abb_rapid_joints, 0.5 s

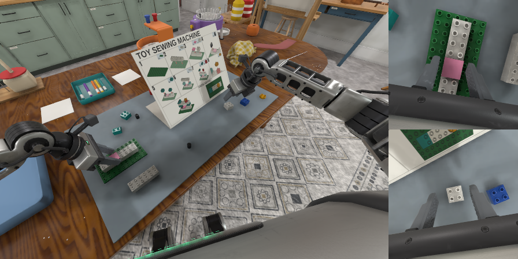R joints 51 52 -53 89 -119 67 12, 562 -299 80, 43 13 -89, 29 -96 0, 54. L joints 37 61 -54 118 -111 65 -13, 397 196 49, 20 -36 -91, -88 -48 0, 45. Torso joints 378. Base. Head -14 52. Camera 113 -18 484, 60 -15 -79, -24 -97 0
T_ROB_R: MoveAbsJ [50.9,52.0,-53.1,88.6,-118.6,67.2,12.3], vmax, fine, tool0;
T_ROB_R: g_MoveTo 53.6;
T_ROB_L: MoveAbsJ [36.8,61.5,-54.4,118.0,-110.9,65.4,-13.4], vmax, fine, tool0;
T_ROB_L: g_MoveTo 45.0;
Set_torso [378.0];
Set_base [0.0,0.0,0.0];
Set_head [-13.8,52.0];

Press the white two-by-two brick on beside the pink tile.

T_ROB_R: MoveAbsJ [48.9,51.2,-53.9,87.1,-119.9,64.3,12.0], vmax, fine, tool0;
T_ROB_L: MoveAbsJ [39.2,63.0,-52.5,120.4,-108.1,68.6,-11.6], vmax, fine, tool0;
Set_base [0.0,0.1,0.0];
